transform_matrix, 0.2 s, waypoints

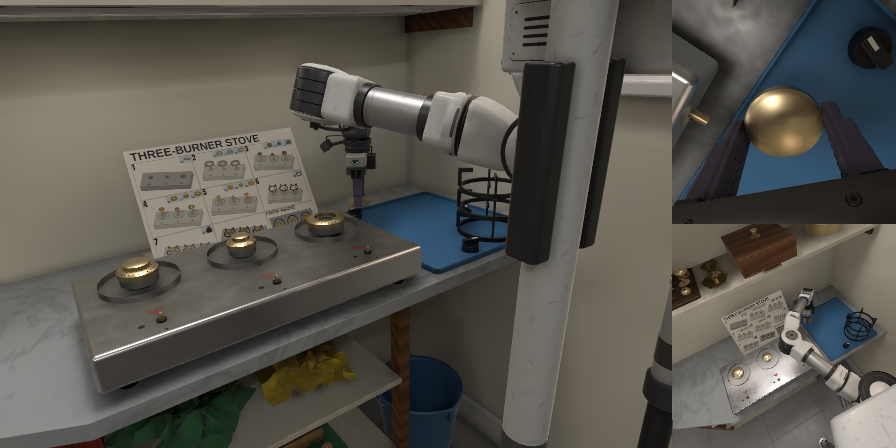R 830 -67 914, 0 0 -100, 80 -61 0, 57. Base. Camera -146 518 1269, 83 -44 -35, -48 -87 -6
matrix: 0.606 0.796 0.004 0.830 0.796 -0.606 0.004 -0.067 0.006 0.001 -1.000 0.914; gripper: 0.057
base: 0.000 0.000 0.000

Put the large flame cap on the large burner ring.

matrix: 0.729 0.685 -0.001 0.807 0.685 -0.729 -0.003 -0.037 -0.003 0.001 -1.000 0.945; gripper: 0.047
